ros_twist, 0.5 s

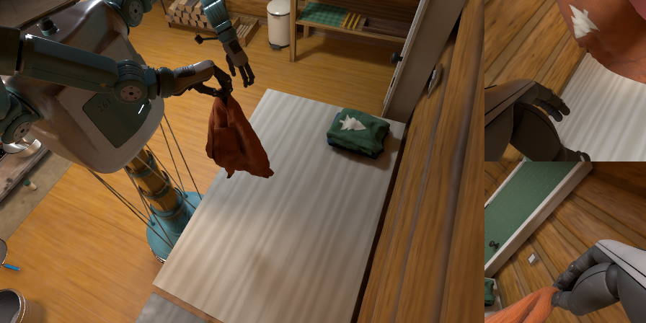R 480 50 672, 36 35 -86, 62 60 50, 0, tips 15 38 125, 22 51 126, 6 52 126. L 360 320 443, 0 0 -100, -91 42 0, 60, tips 15 -9 124, 21 -84 125, 4 -85 125. Base. Camera 834 -414 1223, -33 45 -83, 89 44 -11

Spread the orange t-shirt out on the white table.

right_twist: {linear: {x: 0.000, y: 0.000, z: 0.000}, angular: {x: 0.00, y: 0.00, z: 0.00}}
right_gripper: {position: 0.000}
right_thumb: {thumb_x: 0.000, thumb_y: 0.000, thumb_z: 0.000}
right_index: {index_x: 0.000, index_y: 0.000, index_z: 0.000}
right_middle: {middle_x: 0.000, middle_y: 0.000, middle_z: 0.000}
left_twist: {linear: {x: 0.000, y: 0.000, z: 0.000}, angular: {x: 0.00, y: 0.00, z: 0.00}}
left_gripper: {position: 0.060}
left_thumb: {thumb_x: 0.000, thumb_y: 0.000, thumb_z: 0.000}
left_index: {index_x: 0.000, index_y: 0.000, index_z: 0.000}
left_middle: {middle_x: 0.000, middle_y: 0.000, middle_z: 0.000}
cmd_vel: {linear: {x: 0.000, y: 0.000}, angular: {z: 0.000}}
